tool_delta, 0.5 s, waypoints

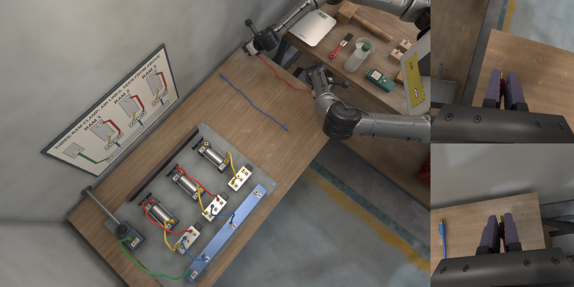R 153 1089 842, -45 81 39, 66 0 75, 11. L 524 1109 565, 53 75 -39, -59 0 -81, 11. Base. Camera 1170, 0 95 31, 100 0 0

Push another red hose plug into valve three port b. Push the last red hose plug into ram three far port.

R465495404479456544489 L501553447496454506489 B500500500
